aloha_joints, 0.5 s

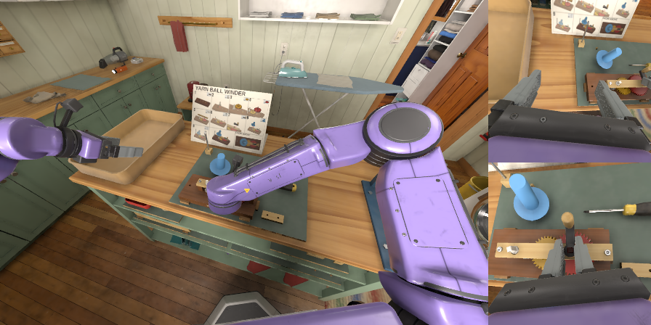R joints 120 13 62 117 42 91 92, 481 -15 113, 64 -14 -75, -21 -98 0, 20. L joints 132 83 65 113 84 65 -19, 552 312 267, 64 -38 -67, -53 -85 -1, 94. Torso joints 736. Base. Head -6 46. Camera 130 -8 594, 69 -8 -72, -11 -99 0
[2.309, 1.447, 1.126, 1.973, 1.470, 1.133, -0.340, 1.00, 2.099, 0.218, 1.088, 2.035, 0.736, 1.587, 1.610, 0.22, 0.736, 0.000, 0.000, 0.000, -0.108, 0.800]

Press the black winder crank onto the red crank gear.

[2.305, 1.441, 1.124, 1.964, 1.476, 1.128, -0.343, 1.00, 2.069, 0.203, 1.068, 2.023, 0.708, 1.575, 1.634, 0.00, 0.736, 0.000, 0.000, 0.000, -0.107, 0.800]
